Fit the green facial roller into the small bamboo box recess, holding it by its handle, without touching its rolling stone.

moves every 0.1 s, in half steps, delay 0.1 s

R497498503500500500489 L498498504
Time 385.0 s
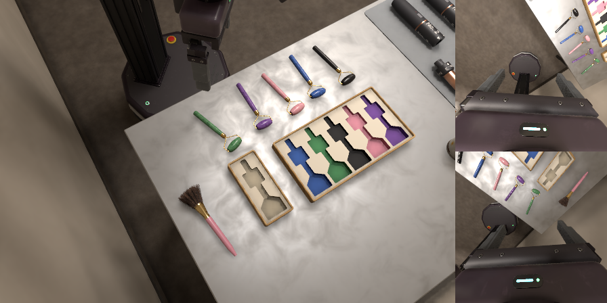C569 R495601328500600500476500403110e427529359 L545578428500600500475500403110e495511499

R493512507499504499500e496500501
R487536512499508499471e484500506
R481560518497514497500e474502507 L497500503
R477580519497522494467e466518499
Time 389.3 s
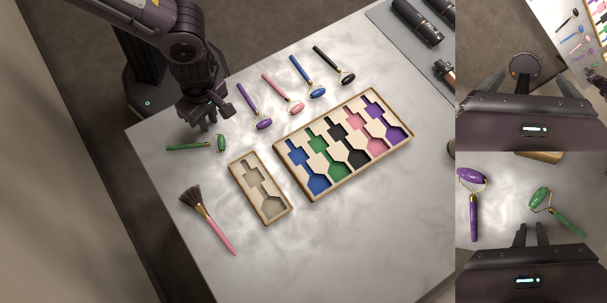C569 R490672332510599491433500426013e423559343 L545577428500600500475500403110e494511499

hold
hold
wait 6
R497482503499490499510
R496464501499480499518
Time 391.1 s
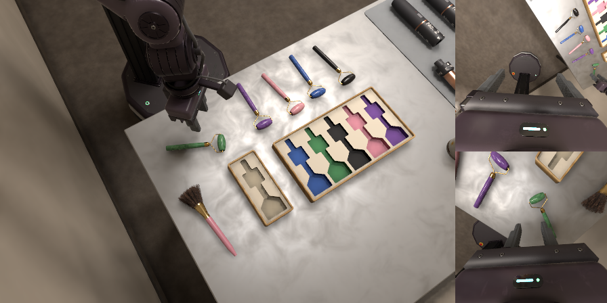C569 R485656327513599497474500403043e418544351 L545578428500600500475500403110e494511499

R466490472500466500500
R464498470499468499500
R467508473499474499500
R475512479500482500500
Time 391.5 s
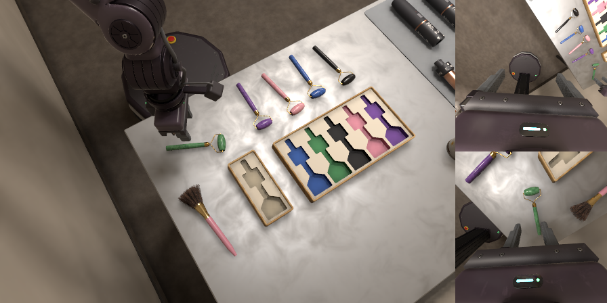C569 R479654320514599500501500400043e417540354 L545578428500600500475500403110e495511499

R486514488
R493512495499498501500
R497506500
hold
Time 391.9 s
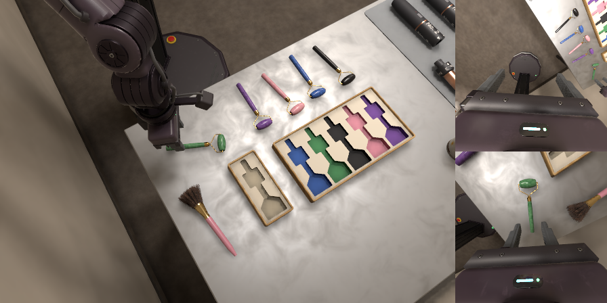C569 R475657317513599501509500400043e418541353 L545578428500600500475500403110e495511499

hold
hold
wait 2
R501516504500500500489
R505536506e516520479
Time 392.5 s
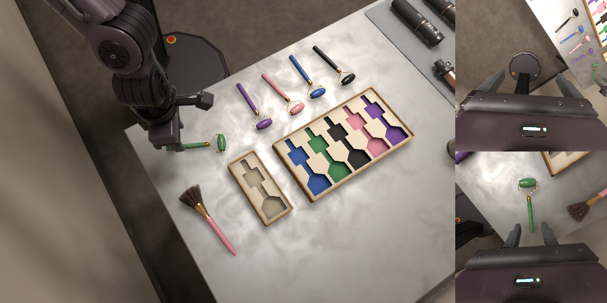C569 R475657317513599501509500400043e418541353 L545577428500600500475500403110e495511499

R507548505
R507550502
R506540503
R501528504
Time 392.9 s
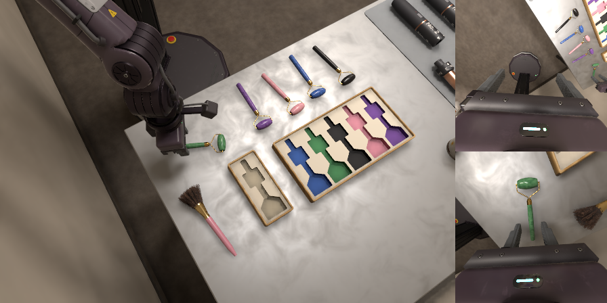C569 R477667317513599501509500400035e421547349 L545578428500600500475500403110e495511499

R500516503
R500508503
R500504503
R500500503
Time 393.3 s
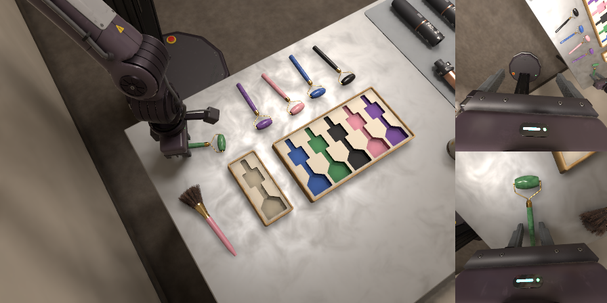C569 R477672317513599501509500400032e422550347 L545577428500600500475500403110e495511500

hold
R500500503501500499469
hold
hold
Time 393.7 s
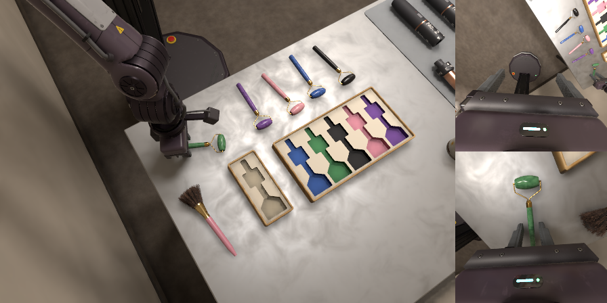C569 R477672317513599502509500400032e422550347 L545577428500600500475500403110e495511499

hold
hold
hold
hold
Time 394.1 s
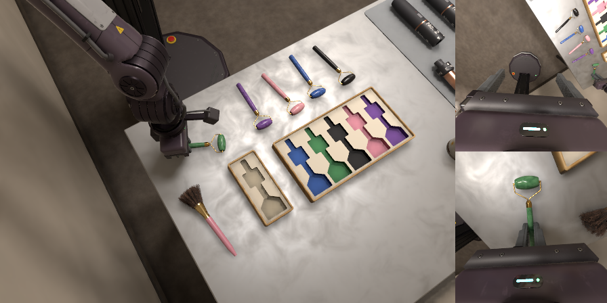C569 R478672317513599501509500400011e422550346 L545578428500600500475500403110e495511499

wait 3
R500474503
R504448502500502500500
R517438492500512500500
R528446486500524500500
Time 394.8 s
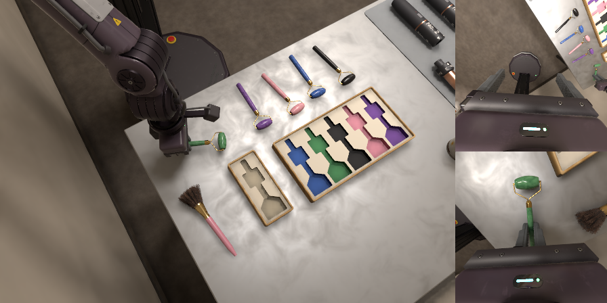C569 R478667317514599502508500400011e421547348 L545578427500600500475500403110e495511499

R536462483500530500500
R538478482501534501500
R536488480501534501500
R536492483500534500500
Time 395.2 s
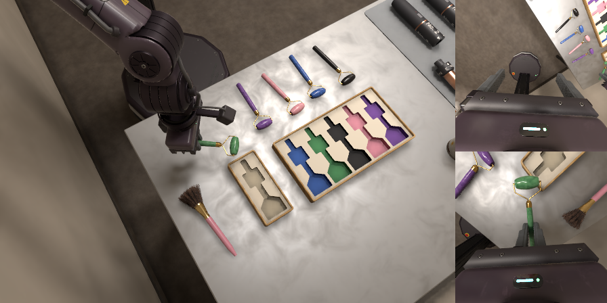C569 R486659313513599499487501401011e422549347 L545577428500600500475500403110e495511499

R535492484499534501500
R532492484499534501500
R532494484500534500500
R533496483500534500500
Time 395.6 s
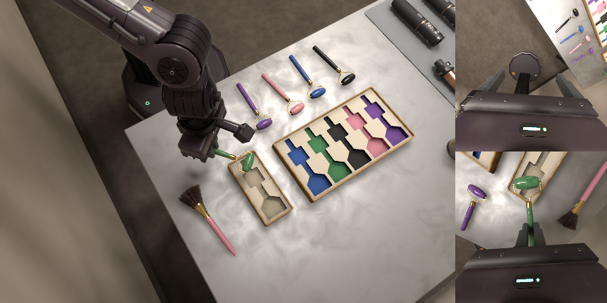C569 R494657309511599496461500408011e425556343 L545577428500600500475500403110e494511500

R532498484500534500500e528552480
R532498484500534500500e530548483
R529496487500530500500e530544486
R522498488500528500500e534522490
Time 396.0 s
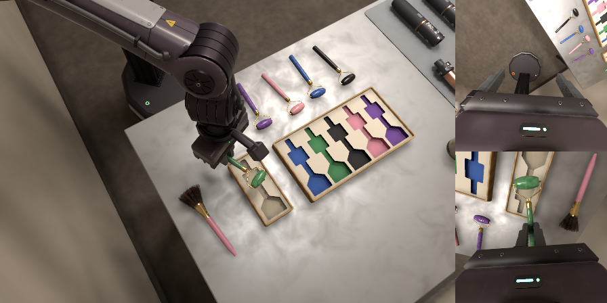C569 R501657305510599494441501419011e431566339 L545578428500600500475500403110e494511500

R525498485500528500500e545484496
R535498484500530500500
R543502485500530500500
R545508483500524500500
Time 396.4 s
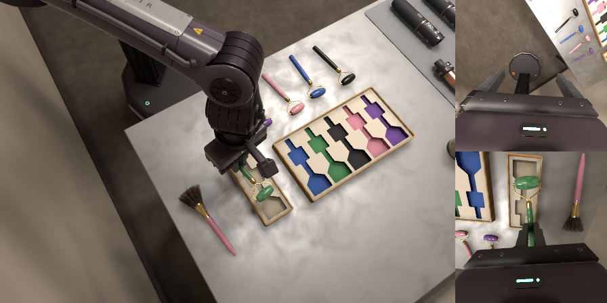C569 R507658301507599492424500435011e440564338 L544577428500600500475500403110e494511500

R536514486499516499500
R520518492
R506518497
R499512501
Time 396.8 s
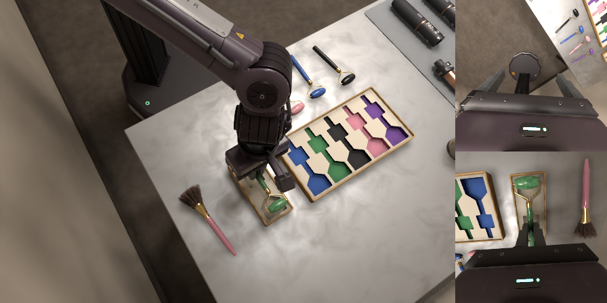C569 R516661297505599491414500448011e453561339 L545578428500600500475500403110e494511500

R497506503
R500500503500500500500
hold
hold
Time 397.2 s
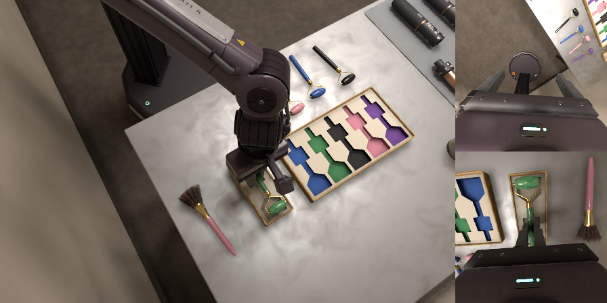C569 R516664297506599491415500448011e454562339 L544577428500600500475500403110e494511500

hold
hold
hold
R496498504
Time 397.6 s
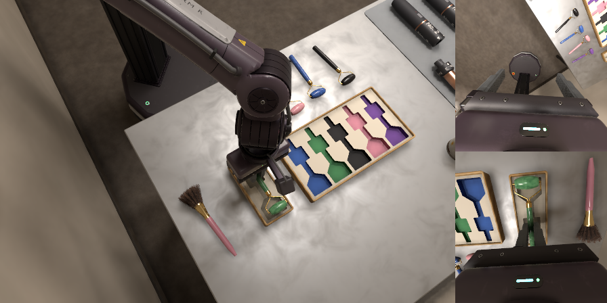C569 R516664297506599491415500448011e454562339 L545577428500600500475500403110e494511500

hold
hold
R497496503
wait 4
R497498503
R497502500
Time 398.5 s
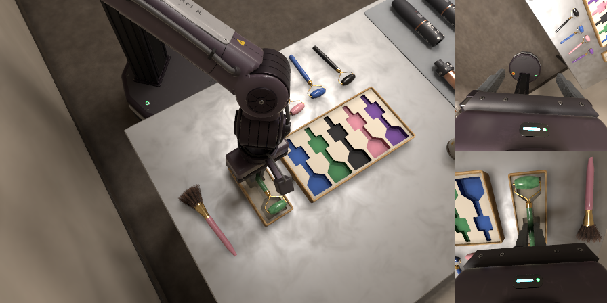C569 R516664297506599491415500448011e453562339 L545577428500600500475500403110e494511500

R497506500500502500500
R499508501500502497500
R497506503
R497506503
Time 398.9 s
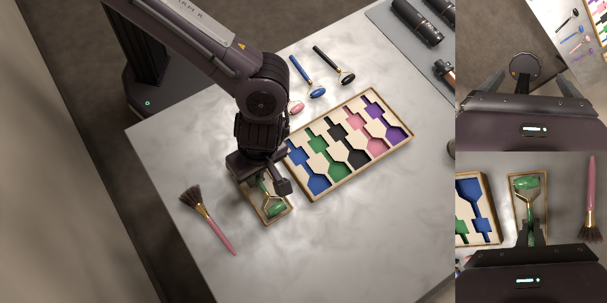C569 R516665297506599492414501449011e454563339 L545578428500600500475500403110e494511500

R499506501
R500506503
R498506504
R497506503
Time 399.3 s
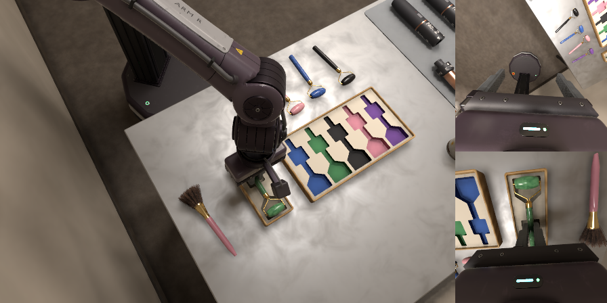C569 R516668297507599492414501449011e454564339 L545577428500600500475500403110e494511500

R497506503
R497506503
R497504503
hold
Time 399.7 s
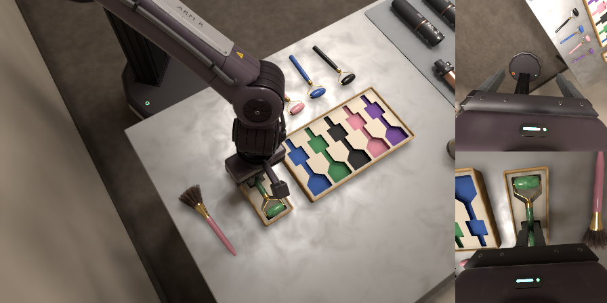C569 R516670297507599492414501449011e455564339 L545577428500600500475500403110e494511500

hold
R497500503500500500510
R497500503500500500505
hold
hold
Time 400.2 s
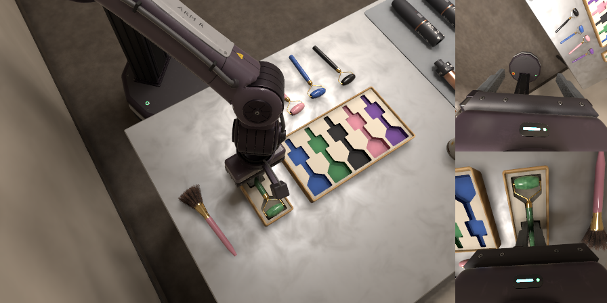C569 R516670297507599492414501449011e455564339 L545577428500600500475500403110e494511500

R497490503
R497472503
R498444504500500500540
R497418506500500500540
